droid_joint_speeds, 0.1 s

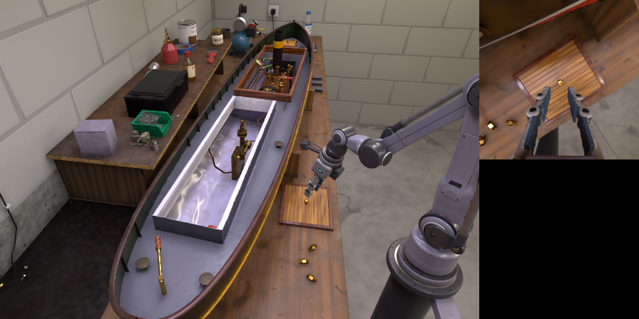R joints 45 6 144 3 74 -10, 268 -248 891, 22 -15 -96, -57 -82 0, 32. Camera 361 567 1588, 14 -79 -59, -99 -17 0

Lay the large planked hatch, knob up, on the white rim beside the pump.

[-0.01, 0.22, 0.26, 0.00, 0.00, 0.01, 0.69]
